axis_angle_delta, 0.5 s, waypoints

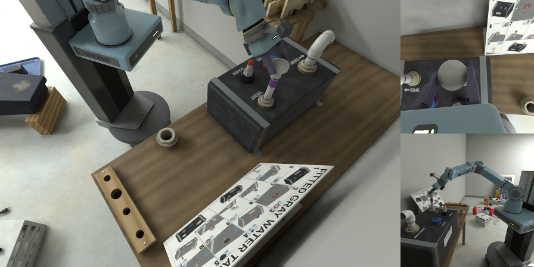R 746 -169 328, 67 -27 -69, -37 -93 0, 50. Camera 732 -648 729, -20 47 -86, 93 37 -1

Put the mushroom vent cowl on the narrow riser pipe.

position: 0.1 0.0 -2.4; rotation: -0.90 -0.42 0.14 0.3; gripper: 4.7
